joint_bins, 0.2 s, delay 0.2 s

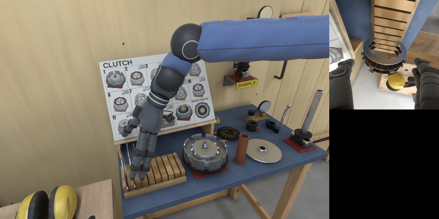R joints 98 18 -94 84 -58 12 -17, 887 171 146, 11 51 -85, -99 6 -9, 152, tips 0 -92 177, 15 90 178, -15 91 178. Torso joints 604. Base. Camera 438 233 535, 80 -33 -50, -41 -91 -6

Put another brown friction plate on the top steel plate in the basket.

123 127 126 127 131 125 125 255 128 128 128 128 128 128 128 128 128 128 128 128 128
